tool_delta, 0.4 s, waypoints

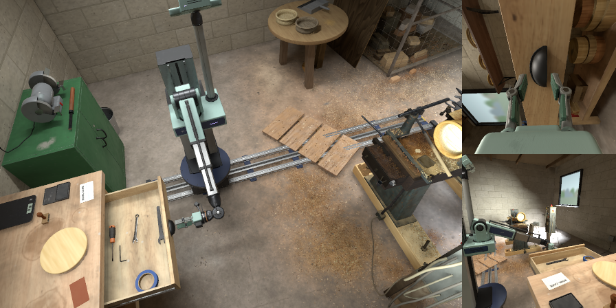R -422 1451 617, -97 1 -26, 1 100 0, 45. Base. Camera 1499, -7 80 60, 100 9 0

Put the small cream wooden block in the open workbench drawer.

R500489430472500500500 B500500500
